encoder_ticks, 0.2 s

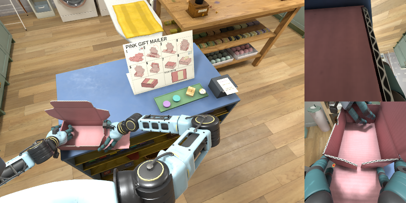R joints 54 61 -92 114 94 -25 43, 393 -77 828, 15 73 -67, 98 -19 1, 112, tips 19 -65 131, 19 88 117, -19 62 132, -19 -64 132. L joints 30 45 -69 118 1 -63 -31, 483 105 832, 71 -15 -68, 29 95 9, 10, tips 18 18 133, 19 -9 131, -19 -14 132, -19 28 134. Torso joints 710. Base. Camera 26 -212 1627, 53 -17 -83, -27 -96 2
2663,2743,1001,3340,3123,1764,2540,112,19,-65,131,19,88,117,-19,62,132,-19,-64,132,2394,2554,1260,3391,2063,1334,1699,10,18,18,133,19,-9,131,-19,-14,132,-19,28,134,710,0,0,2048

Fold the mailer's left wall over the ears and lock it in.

2662,2735,1001,3331,3133,1757,2530,112,18,-62,132,19,82,122,-19,67,131,-19,-65,132,2395,2553,1260,3390,2063,1334,1698,0,18,13,132,19,-4,128,-19,-14,132,-19,28,134,710,0,0,2048
